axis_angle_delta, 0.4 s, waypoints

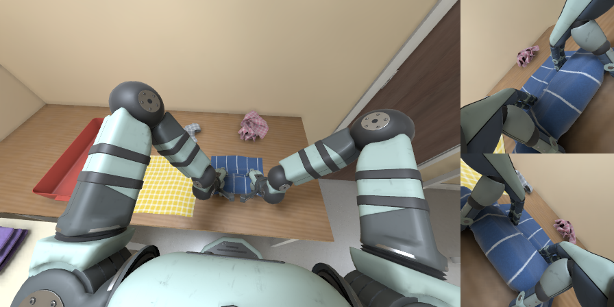R 401 -56 16, 0 12 -99, 98 18 2, 81, tips 13 -11 103, 18 89 104, 4 90 105, -11 90 102. L 398 59 15, 1 -13 -99, -99 11 -2, 81, tips 13 11 103, 18 -89 104, 4 -90 105, -11 -90 102. Base. Head 5 55. Camera 126 6 640, 57 5 -82, 9 -100 0

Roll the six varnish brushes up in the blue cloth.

right position: 0.0 0.0 -0.1; gripper: 6.0; thumb: 0.0 1.7 0.1; index: 0.0 -1.2 0.1; middle: 0.0 -1.3 0.0; ring: 0.0 -1.1 0.0
left position: 0.0 0.0 0.0; gripper: 6.5; thumb: 0.0 -1.2 0.1; index: 0.0 1.2 0.1; middle: 0.0 1.2 0.0; ring: 0.0 1.3 0.0
